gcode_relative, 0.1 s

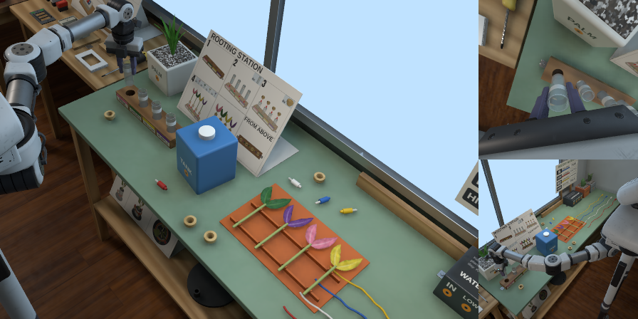R 763 420 137, 0 0 -100, 64 -77 1, 31. Base. Camera 93 -808 1156, 49 49 -72, 75 -66 6

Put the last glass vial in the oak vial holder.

G91 G1 X0.0 Y0.0 Z-10.1 A0.0 B0.0 C0.0 S0.0
